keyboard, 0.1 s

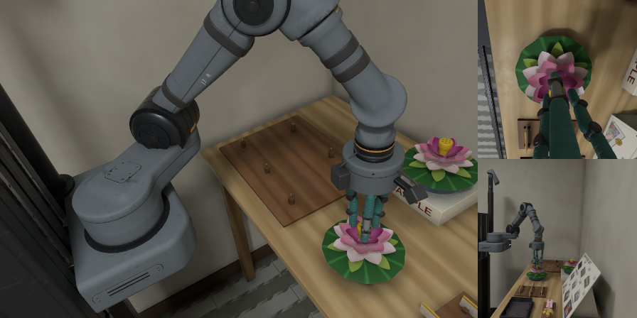R 169 591 469, 0 100 1, 23 -1 97, 34. Base. Camera 699, -10 62 78, 99 15 0

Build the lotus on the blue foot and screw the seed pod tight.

> q3 z8
